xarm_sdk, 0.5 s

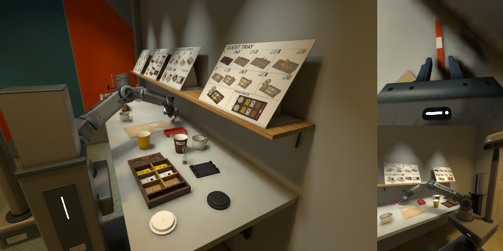R 554 -663 787, 58 -40 -71, -57 -82 -1, 34. Base. Camera -744 -148 1264, 83 -42 -37, -45 -89 2
arm.set_servo_cartesian([554.3, -663.3, 787.4, -179.0, -44.7, -35.7])
arm.set_gripper_position(264)
base.move(0.0, 0.0, 0.0)

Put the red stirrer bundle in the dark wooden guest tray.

arm.set_servo_cartesian([565.5, -671.8, 767.5, -179.1, -44.7, -35.7])
base.move(0.1, 0.0, 0.0)
